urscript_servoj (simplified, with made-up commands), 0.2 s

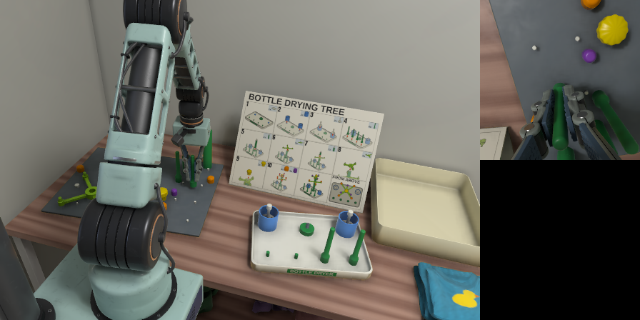R joints -9 35 1 104 -1 41 1, 514 81 66, 0 0 -100, -17 99 0, 11. Torso joints 340. Base. Camera -325 -262 747, 80 19 -57, 27 -96 5
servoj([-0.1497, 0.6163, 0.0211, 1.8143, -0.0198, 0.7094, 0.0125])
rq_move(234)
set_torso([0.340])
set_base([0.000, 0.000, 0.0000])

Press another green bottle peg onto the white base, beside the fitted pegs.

servoj([-0.1427, 0.5603, 0.0017, 1.8930, -0.0151, 0.6902, 0.0387])
rq_move(255)
